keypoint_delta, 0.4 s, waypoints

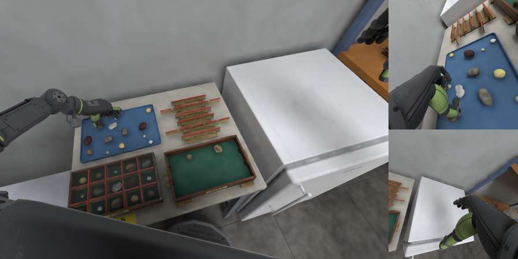R 345 217 316, 0 100 0, 20 0 98, 96, tips 15 -12 123, 21 106 124, 4 106 125, -13 107 122, -28 104 102. L -347 631 457, 2 100 2, -77 3 -64, 30, tips 16 -16 107, 16 -78 107, 6 -44 75, -10 -40 66, -21 -39 60. Base. Head 12 56. Camera 660, 0 83 56, 100 0 0

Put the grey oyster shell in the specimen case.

R500500500500500500500500500 L504529496503500503496500497t500500500i500500499m500501500r499500500l500500500 B500500500
